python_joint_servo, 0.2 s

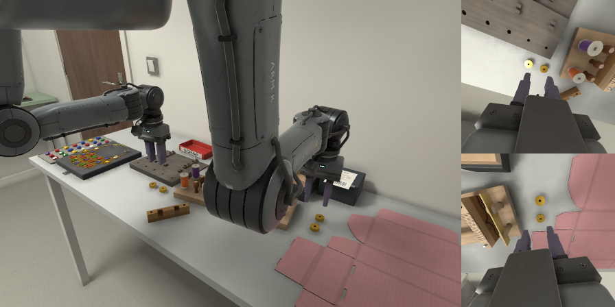R joints 1 1 -5 92 17 -93 -23, 438 -241 105, 0 -1 -100, 20 -98 1, 36. L joints -18 -1 3 112 0 -94 7, 326 265 116, 1 0 -100, 19 -98 0, 32. Torso joints 620. Base. Camera -168 -400 503, 73 53 -42, 59 -81 1
right.servo_j([0.021, 0.021, -0.094, 1.609, 0.299, -1.628, -0.403])
right.gripper.move(0.036)
left.servo_j([-0.320, -0.017, 0.057, 1.962, 0.006, -1.635, 0.128])
left.gripper.move(0.032)
torso.move(0.620)
base.move(0.000, 0.000, 0.000)

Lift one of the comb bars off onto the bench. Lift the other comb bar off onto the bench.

right.servo_j([0.031, 0.031, -0.183, 1.639, 0.321, -1.668, -0.336])
right.gripper.move(0.032)
left.servo_j([-0.255, 0.030, -0.095, 1.917, 0.037, -1.656, 0.257])
left.gripper.move(0.030)
